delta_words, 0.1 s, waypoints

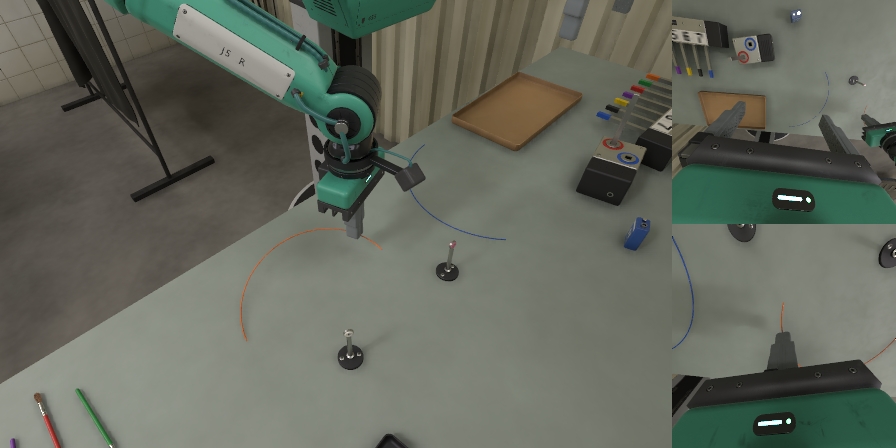R -2 473 447, 0 100 -1, -50 -1 -87, 0. L 323 230 577, 0 100 0, -80 0 -59, 110. Base. Camera 1347, -5 72 70, 100 6 0

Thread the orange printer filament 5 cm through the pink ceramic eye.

R right 31 up 10 away 7 ccw 2 L right 0 tipaway 0 B500500500
